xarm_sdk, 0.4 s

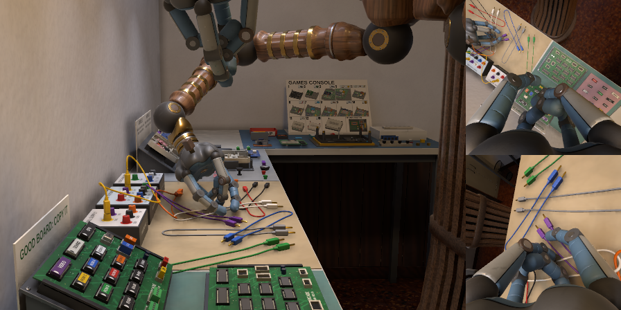R 519 -56 31, -49 51 -70, 49 -51 -71, 0, tips 0 20 150, 20 0 179, 0 -24 108, -20 0 179. L 540 366 363, -22 -30 -93, -96 26 14, 0, tips 0 -20 149, 20 0 179, 0 24 109, -20 0 179. Base. Camera 581 1174 383, -6 -98 -18, -100 6 0
right.set_servo_cartesian([518.6, -55.9, 30.9, -134.8, -0.1, 44.0])
right.set_gripper_position(0)
right.move_thumb(0.0, 19.5, 150.4)
right.move_index(19.5, -0.3, 178.6)
right.move_middle(0.0, -23.6, 108.2)
right.move_ring(-20.3, 0.0, 178.9)
left.set_servo_cartesian([539.7, 366.4, 363.2, 171.2, -20.1, -101.9])
left.set_gripper_position(0)
left.move_thumb(0.0, -19.8, 148.8)
left.move_index(20.3, 0.0, 178.7)
left.move_middle(0.0, 23.7, 108.8)
left.move_ring(-19.9, 0.0, 179.2)
base.move(0.0, 0.0, 0.0)

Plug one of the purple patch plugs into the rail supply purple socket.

right.set_servo_cartesian([506.5, -46.7, 17.7, -132.2, -0.1, 44.8])
right.move_thumb(0.0, 26.5, 141.4)
right.move_index(19.4, -0.4, 178.6)
right.move_middle(0.0, -25.5, 113.6)
right.move_ring(-20.2, 0.0, 179.0)
left.set_servo_cartesian([539.8, 366.3, 363.2, 171.1, -20.1, -101.9])
left.move_thumb(0.0, -26.1, 141.2)
left.move_middle(0.0, 25.9, 113.9)
left.move_ring(-20.3, -0.4, 178.7)
